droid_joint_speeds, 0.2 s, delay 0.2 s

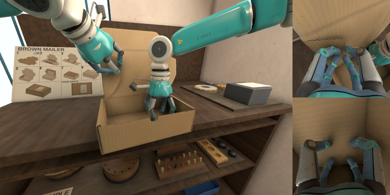R joints 93 32 -92 81 -85 71 -75, 505 -78 14, 1 0 -100, 78 -63 1, 49, tips 0 -33 122, 34 0 122, 0 29 122, -33 0 121. L joints 78 45 -63 123 -145 81 30, 520 66 177, 77 -26 -59, 17 -80 58, 18, tips 0 18 125, 12 0 122, 0 -13 123, -13 0 123. Torso joints 334. Base. Head -5 21. Camera 169 -7 204, 93 -8 -35, -8 -100 0

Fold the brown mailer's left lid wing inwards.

[0.00, 0.00, 0.00, 0.00, 0.00, 0.00, 0.00, 0.49, 0.000, 0.000, 0.000, 0.000, 0.000, 0.000, 0.000, 0.000, 0.000, 0.000, 0.000, 0.000, -0.02, 0.11, 0.03, 0.18, 0.10, -0.02, -0.06, 0.90, 0.000, -0.008, -0.003, 0.000, 0.000, 0.000, 0.000, 0.000, 0.000, 0.000, 0.000, 0.000, 0.000, 0.000, 0.000, 0.00, 0.00, 0.00]
